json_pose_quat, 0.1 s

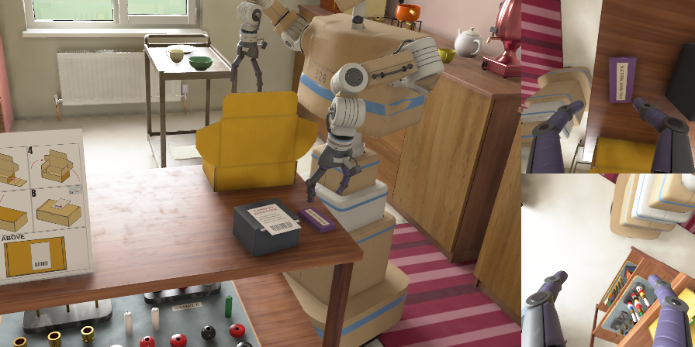R 307 -242 964, 0 0 -100, -11 99 0, 122, tips 0 -70 146, 0 69 147. L 493 377 873, -4 -18 -98, 100 -9 -2, 73, tips 0 45 146, 0 -45 147. Base. Camera 1358 1190 1497, -56 -70 -44, -80 60 6
{"right": {"position": [0.307, -0.242, 0.964], "rotation": [0.002, -0.056, 0.998, -0.002], "gripper": 0.122, "thumb": [0.000, -0.070, 0.146], "index": [0.000, 0.069, 0.147]}, "left": {"position": [0.493, 0.377, 0.873], "rotation": [0.052, 0.733, 0.674, -0.074], "gripper": 0.073, "thumb": [0.000, 0.045, 0.146], "index": [0.000, -0.045, 0.147]}, "base": [0.000, 0.000, 0.000]}

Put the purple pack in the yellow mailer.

{"right": {"position": [0.307, -0.242, 0.963], "rotation": [0.000, -0.055, 0.998, -0.002]}, "left": {"position": [0.521, 0.380, 0.866], "rotation": [0.061, 0.736, 0.670, -0.075], "gripper": 0.074}}
